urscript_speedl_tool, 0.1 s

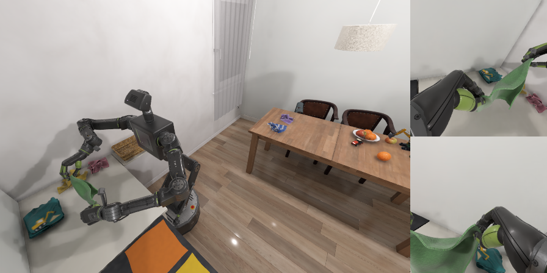R -758 649 558, -11 84 -53, -57 -49 -66, 0, tips 17 44 122, 20 59 125, 4 56 124, -12 52 121, -28 54 109. L -608 740 439, -49 56 67, 82 3 57, 0, tips 15 -36 126, 20 -51 126, 4 -50 125, -12 -47 122, -28 -49 109. Base. Camera 1774, -2 58 81, 100 4 0

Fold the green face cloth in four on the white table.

speedl(in_tool([-0.044, -0.028, 0.010, 0.08, 0.11, -0.06]), a=5) # right
rq_move(255) # right
set_thumb([0.000, 0.000, 0.000]) # right
set_index([0.000, 0.000, 0.000]) # right
set_middle([0.000, 0.000, 0.000]) # right
set_ring([0.000, 0.000, 0.000]) # right
set_little([0.000, 0.000, 0.000]) # right
speedl(in_tool([0.032, 0.013, 0.005, 0.22, -0.54, 0.09]), a=5) # left
rq_move(255) # left
set_thumb([0.000, 0.000, 0.000]) # left
set_index([0.000, 0.000, 0.000]) # left
set_middle([0.000, 0.000, 0.000]) # left
set_ring([0.000, 0.000, 0.000]) # left
set_little([0.000, 0.000, 0.000]) # left
set_base([0.000, 0.000, 0.00])
